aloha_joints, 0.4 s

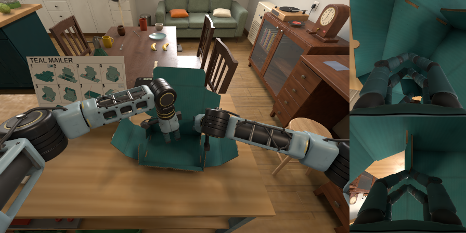R joints 63 38 -81 109 28 -77 -13, 557 -113 95, 65 -2 -76, 4 100 1, 0, tips 18 -4 129, 19 7 131, -19 4 129, -19 -5 130. L joints 75 18 -85 82 79 -83 -100, 498 13 82, 1 -11 -99, 96 29 -2, 0, tips 19 5 131, 19 -5 130, -19 -6 130, -19 5 131. Torso joints 734. Base. Head 0 47. Camera 133 0 594, 68 0 -73, 0 -100 0
[1.317, 0.317, -1.480, 1.423, 1.372, -1.446, -1.752, 0.00, 0.019, 0.005, 0.131, 0.019, -0.005, 0.130, -0.019, -0.006, 0.130, -0.019, 0.005, 0.131, 1.100, 0.665, -1.416, 1.898, 0.497, -1.343, -0.234, 0.00, 0.018, -0.004, 0.129, 0.019, 0.007, 0.131, -0.019, 0.004, 0.129, -0.019, -0.005, 0.130, 0.734, 0.000, 0.000, 0.000, 0.002, 0.819]

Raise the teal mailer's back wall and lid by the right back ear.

[1.322, 0.338, -1.474, 1.453, 1.371, -1.461, -1.670, 0.00, 0.019, -0.019, 0.112, 0.019, 0.031, 0.098, -0.019, 0.030, 0.099, -0.019, -0.032, 0.098, 1.094, 0.664, -1.423, 1.898, 0.490, -1.344, -0.231, 0.00, 0.018, 0.024, 0.109, 0.019, -0.036, 0.091, -0.019, -0.035, 0.093, -0.019, 0.034, 0.094, 0.734, 0.000, 0.000, 0.000, 0.001, 0.819]
